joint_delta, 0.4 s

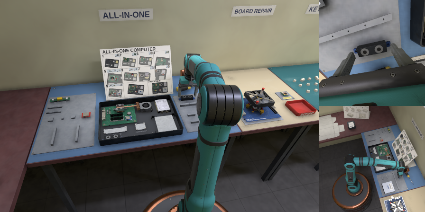R joints 5 4 106 0 70 -9, 676 -54 38, -1 0 -100, -7 100 0, 89. Camera -293 213 786, 75 -8 -65, -7 -100 3

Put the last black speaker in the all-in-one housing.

R500503509500488500500
